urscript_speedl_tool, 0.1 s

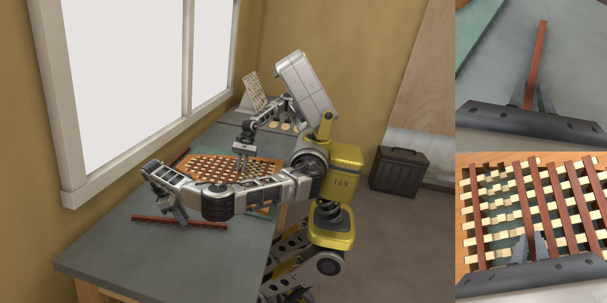R 110 633 1168, -15 87 -48, -95 0 30, 15. L -98 646 805, 50 87 -3, -6 0 -100, 25. Base. Camera 670, 3 42 91, 100 -8 0

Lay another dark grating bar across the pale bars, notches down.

speedl(in_tool([-0.002, -0.001, 0.002, 0.02, -0.01, 0.00]), a=5) # right
rq_move(196) # right
speedl(in_tool([0.000, 0.000, 0.000, 0.00, 0.00, 0.00]), a=5) # left
rq_move(254) # left
set_base([0.000, 0.000, 0.00])
